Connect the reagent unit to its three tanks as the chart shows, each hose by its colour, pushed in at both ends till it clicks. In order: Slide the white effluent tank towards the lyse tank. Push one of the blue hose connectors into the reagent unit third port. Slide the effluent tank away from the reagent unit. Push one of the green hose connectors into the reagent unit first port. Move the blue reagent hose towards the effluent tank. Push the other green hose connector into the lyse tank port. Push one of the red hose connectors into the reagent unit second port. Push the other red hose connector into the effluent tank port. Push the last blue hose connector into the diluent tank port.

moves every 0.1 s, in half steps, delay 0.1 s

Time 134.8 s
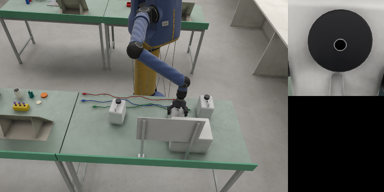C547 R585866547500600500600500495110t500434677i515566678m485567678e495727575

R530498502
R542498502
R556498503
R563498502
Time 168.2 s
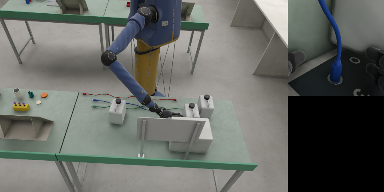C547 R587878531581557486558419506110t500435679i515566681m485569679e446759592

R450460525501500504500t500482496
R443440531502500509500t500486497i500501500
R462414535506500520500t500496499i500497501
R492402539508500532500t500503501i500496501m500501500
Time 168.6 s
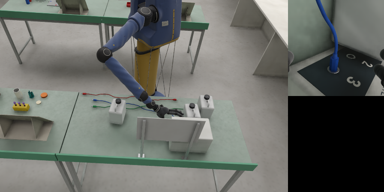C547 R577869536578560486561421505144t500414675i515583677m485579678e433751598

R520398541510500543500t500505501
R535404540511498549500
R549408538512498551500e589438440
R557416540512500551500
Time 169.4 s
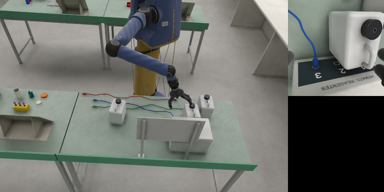C547 R592837551530595496595470497139t500418676i515580678m485580678e469727581

R572470537507502538500e667464462
R578478536506500534500e671462473
R581486534505500527500e666444486
R570492528502500519500e637436499
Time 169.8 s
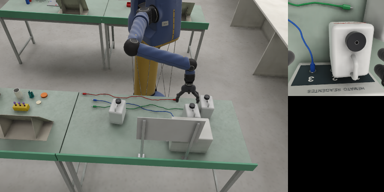C547 R605833557509600499599491496139t500418676i515580678m485580678e494720576

R553498521502500511500e595460503
R528502514
R511498506500500502500
hold
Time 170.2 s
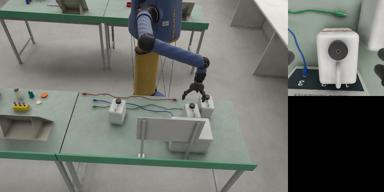C547 R616832561500600501600500495139t500418676i515580678m485580678e514711576

hold
R501498504
hold
hold
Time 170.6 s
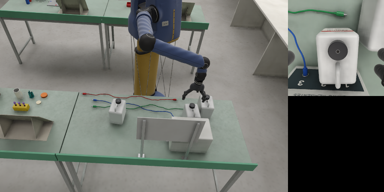C547 R616833561500600501600500496139t500418676i515580678m485580678e515711576

R501498504
R501498504
hold
hold
R501510494500498500500
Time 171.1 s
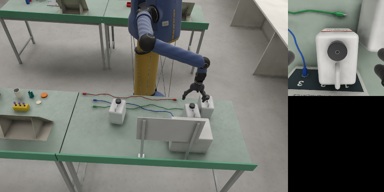C547 R616833561500600501600500496139t500418676i515580678m485580678e515711576

R503526484500496500500
R504546472498494500500
R503558464498492500500
R501566464498492500500
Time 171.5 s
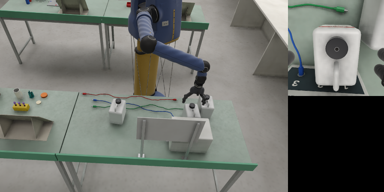C547 R617840556500600500600500499139t500418676i515580678m485580678e517714576

R503566466498494498500e521540496
R502570472e525542497
R502568478498498500500
R500562488
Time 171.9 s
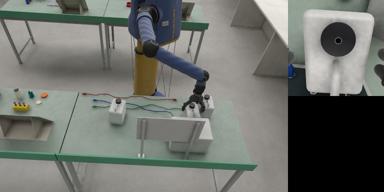C547 R617857548500600501600500503139t500418676i515580678m485580678e523725575

R501552494
R498538498
R500524500
R500510502
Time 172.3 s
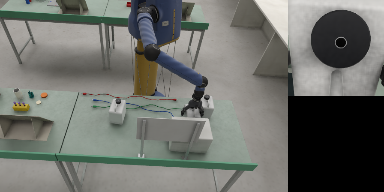C547 R617866547500600500600500503139t500418676i515580678m485580678e524730575

hold
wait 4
R500496502
hold
hold
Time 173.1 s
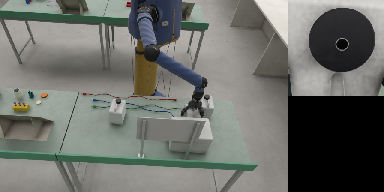C547 R617867546500600500600500503139t500418676i515580678m485580678e524731574

R502496502
hold
Rt500503500i500496500m500496500
Rt500504500i500495500m500495500
Rt500504500i500495500m500495500
Rt500503500i500495500m500495500
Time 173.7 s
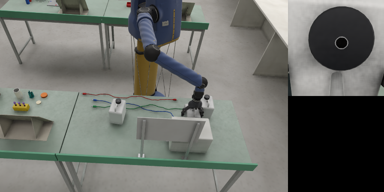C547 R617867546500600500600500503130t500422676i515575678m485575678e524731574

Rt500503500i500495500m500495500
Rt500503500i500495500m500495500
Rt500503500i500495500m500495500
Rt500503500i500495500m500495500
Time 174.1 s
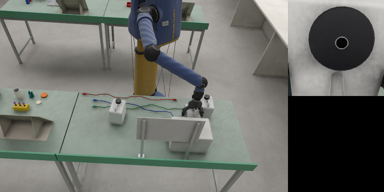C547 R617867546500600500600500503120t500426677i515569678m485569678e524731574

Rt500504500i500495500m500494500
Rt500504500i500499500m500499500
Rt500504500i500501500
Rt500504500i500501500
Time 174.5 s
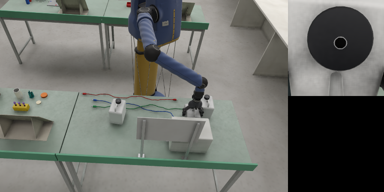C547 R618867546500600500600500503114t500430676i515568678m485567678e524731574

Rt500500501i500498500m500498500
Rt500507501i500491501m500491501
Rt500516501i500484501m500484501
Rt500524500i500480501m500480501
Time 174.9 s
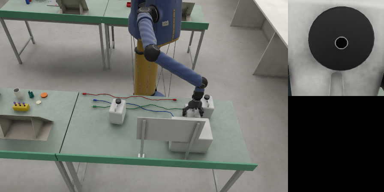C547 R617867546500600500600500503112t500432677i515567678m485567678e524731575

Rt500523500
Rt500524499i500481500m500480500
hold
Rt500523500i500480500
hold
R499496504
R494496509
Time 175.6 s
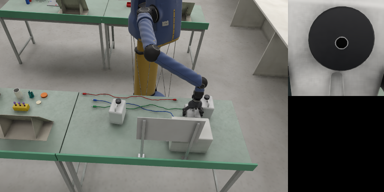C547 R617867546500600500600500503110t500433677i515566678m485566678e524731574

R491496516
R482496527e488498500
R477496534500500500500e480498498
R466496538e467500500
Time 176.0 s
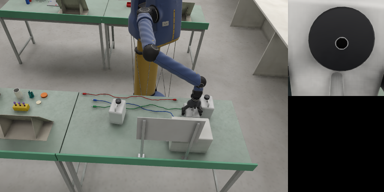C547 R615867549500600500600500503110t500433677i515566678m485566678e522730574

R458498538e462498498
R450496535e453502501
R446498528
R445498522
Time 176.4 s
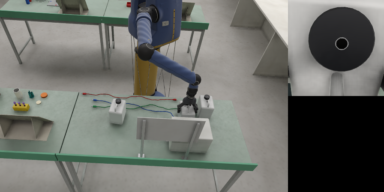C547 R606867556500600499600500503110t500434677i515566678m485566678e513729574

R442498515
R441498511
R441498509
R446498506e452498505
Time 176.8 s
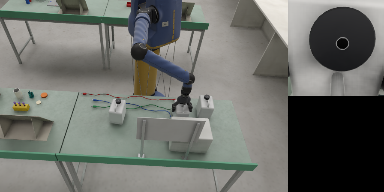C547 R593867558500600500600500503110t500434677i515567678m485567678e499729575

R452498505
R465498503
R477498502
R489498502
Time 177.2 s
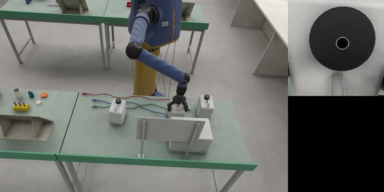C547 R586867558500600500600500503110t500434677i515567678m485566678e493728575

hold
hold
hold
Rt500513501i500488501m500487501
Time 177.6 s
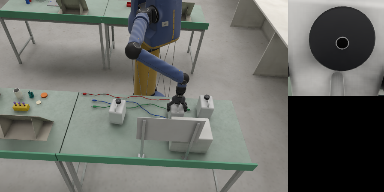C547 R585867558500600500600500503111t500434677i515567678m485567678e491728575

Rt500502500i500498500m500498500
Rt500499500i500501500m500501500
Rt500498500i500502500m500502500
Rt500496500i500503500m500503500
Rt500493500i500505500m500505500
Rt500492500i500507500m500507500
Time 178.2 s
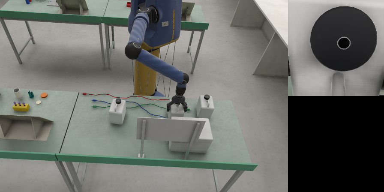C547 R585867558500600500600500503116t500431677i515570678m485570678e491728576

Ri500504500m500505500
Rm500502500
hold
hold
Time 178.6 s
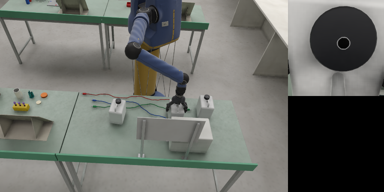C547 R585867558500600500600500503130t500423677i515575678m485576678e491728575

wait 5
R502492502
R501486504
R501472504
R499456506
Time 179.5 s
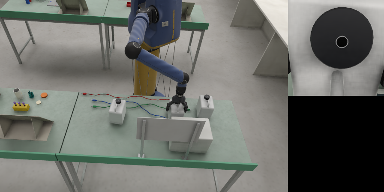C547 R585865558500600500600500503130t500423677i515575678m485576678e491727576

R500438510e487472504
R500426522e485466505
R500422533e482460507
R500424543
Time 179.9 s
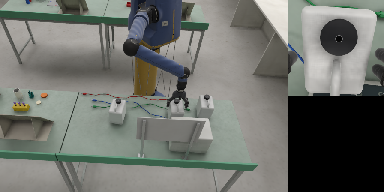C547 R585851562501600500600499503130t500423677i515575678m485576678e487720577

R501430547
R501446545
R499462535
R500480518
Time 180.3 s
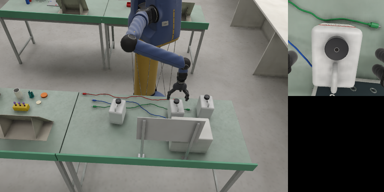C547 R585840570501600499600499503130t500423677i515575678m485576678e484715578

hold
hold
hold
R520496512500498500500t500508500i500493500m500492500
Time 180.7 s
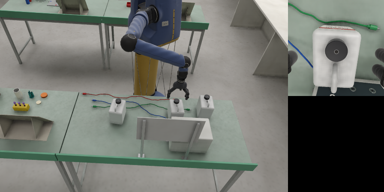C547 R585839570500600500600500503130t500423677i515575678m485576678e484714578

R541496518500492500500t500513500i500487500m500487500e536496493
R562494525498476500500i500487500m500487500e557492491
R576492527496460497500i500487500m500487500e563488492
R578494528496446497500t500503500i500487501m500487501
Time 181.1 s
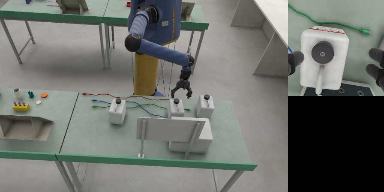C547 R594838574501600499599499515105t500435677i515563678m485563678e491713577

R570498526495436497500t500504500i500487501m500487501
R560510524495428495500t500507499i500488497m500488497
R553522523495428495500t500509500i500488492m500488492e545506497
R547536520493428496500t500510500i500488486m500488486e545508497
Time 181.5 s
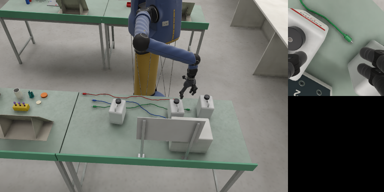C547 R608840579504600498581498558083t500441676i515546677m485547676e504711576

R543544519491428496500t500509500i500488485m500488485e544516496
R536554522492428498500t500512493i500490490m500489490e538524495
R533560521492430498500t500512488i500490496m500490496e538530495
R529574518490436498500t500512484i500497499m500497499e538538495
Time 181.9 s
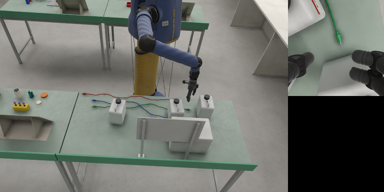C547 R618852583507600496535502594050t500457670i515530661m485530661e517715576

R524582513491444496500t500511488i500496499m500496499e531542496
R514586511495462497500t500509494m500498500e524562494
R509576508496478497500t500507498e501580494
R503558505t500505500m500499500e495572495
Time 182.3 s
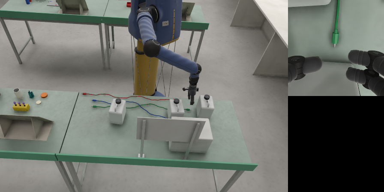C547 R621868584510599494507505600035t500469659i515527660m485527660e523722575

R499544504498498500500t500497502i500496499m500496498
R502516502t500502500i500499500m500499500
hold
Rt500503499
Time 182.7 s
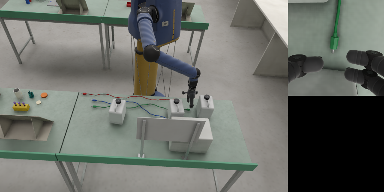C547 R621876585510599494505506600031t500471659i515525659m485525660e523731574

Rm500501500
R498500502
R491510502
R483524503496500499500
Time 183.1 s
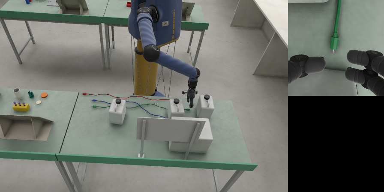C547 R621876585510599494505506600030t500473659i515525660m485525660e523732574

R478542506494500501500
R478556508491500502500
R487556504
R498546500e510528500
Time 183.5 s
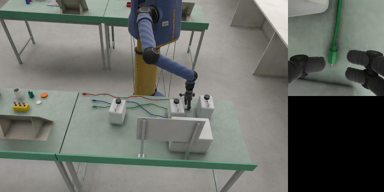C547 R617886585509599489505510599030t500473658i515525660m485526660e522737574

R502532498498500500500
R502520500
R500512502
R499508504
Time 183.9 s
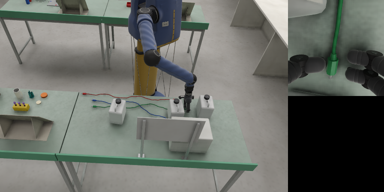C547 R617893584509599489505511599030t500473658i515525660m485526660e525741574

R501506506504500499500
R502504509511500498500
R504504513515500497500
R502504513515498499500i500501501
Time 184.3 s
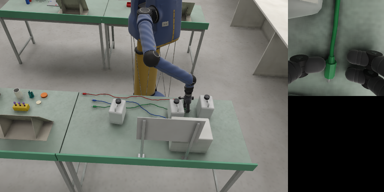C547 R617895585510599494505506600030t500473658i515525659m485526660e524743574

R500504508
R501500504502500498500i500503502
R501500504
Ri500504503
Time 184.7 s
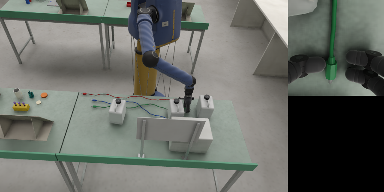C547 R617895586511599499504501600029t500473658i515523658m485526660e522744574

Ri500505503
Rt500502500i500502503m500499500
Rt500505500i500497502m500495500
Rt500505500
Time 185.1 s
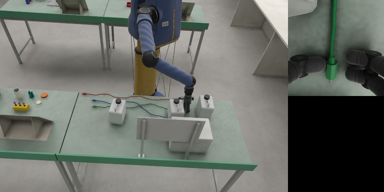C547 R617895586511599499504500600028t500474659i515523659m485525660e522744574

Rt500504500i500497501m500495500
Rt500503500i500496501m500495500
Rt500503500i500496501m500495500
Rt500503500m500495500
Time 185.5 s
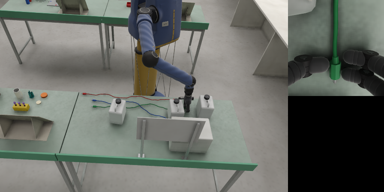C547 R618895586511599499505500600016t500479659i515518659m485518660e522745574

Rt500503500i500497501m500495500
Rt500498500i500497502m500501500
Ri500497502
Ri500496501
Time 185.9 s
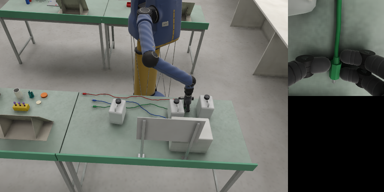C547 R618895586511599499505501600014t500479659i515515659m485517660e522744574

Ri500496501
Ri500496501
Ri500496501
Rt500507497i500498499m500496498
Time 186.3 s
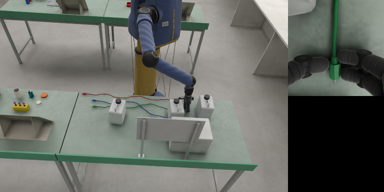C547 R618895586511599499505500600013t500478659i515510659m485518660e522744574

Rt500514493i500493496m500490495
Rt500520489i500488493m500485492
Rt500520489i500486493m500484492
hold
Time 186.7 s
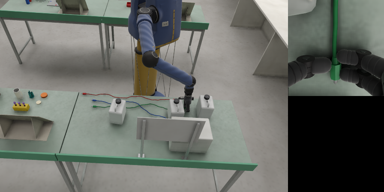C547 R618895586511599499505500600008t500482658i515510658m485516659e522745574

Ri500485492m500484492
hold
Rt500519488
R499490504
R499476504
R500454502500504502500
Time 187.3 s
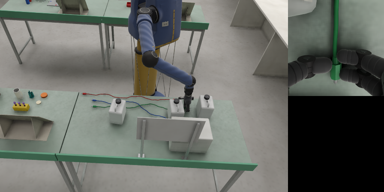C547 R617893586511599499505501600007t500483658i515510659m485516660e521743574

R500436500500508502500e490460498
R501416496500522502500
R502404488501540504500
R504410472501558504500
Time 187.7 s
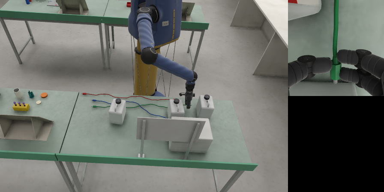C547 R617880585510599497516501599007t500483658i515510659m485516660e519737574

R507422453501570504500e504468501
R505440434501574504500
R504448417500572502500
R500460410500570500500
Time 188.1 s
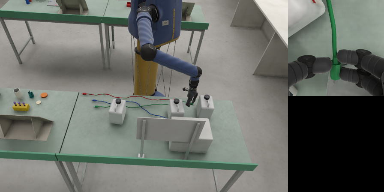C547 R618864571505600494566501576007t500483658i515510659m485516660e517730574

R500464406498570500500
R506478407498572500500e518508502
R515494413498572498500e533518500
R527518424496572499500e553536502
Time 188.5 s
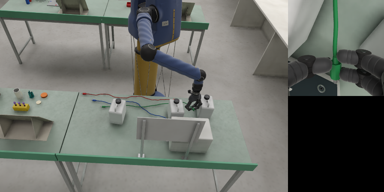C547 R619861554503600492592501539007t500483658i515510659m485516660e518730574

R541540437494570499500e571550504
R538568453494554499500e570566506
R527568458494532499500e551558508
R512560470496516499500e537550507
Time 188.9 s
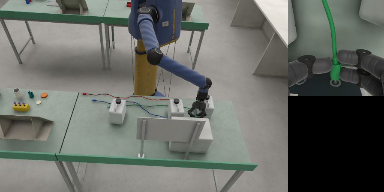C547 R626870540499599490600500496007t500483658i515510659m485516660e530739575

R504548482496506499500e527538505
R502526490
R500508498
hold
